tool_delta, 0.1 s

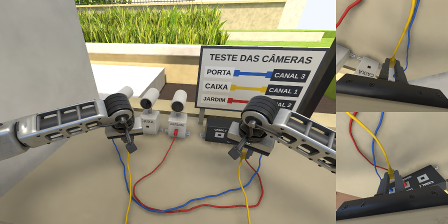R 253 363 352, 21 93 30, -82 0 57, 15. L -149 364 423, -11 88 45, -98 0 -22, 15. Base. Camera 442, 0 50 86, 100 0 0

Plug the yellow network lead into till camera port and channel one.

R489550503494499485485 L481466510508500514485 B500500500
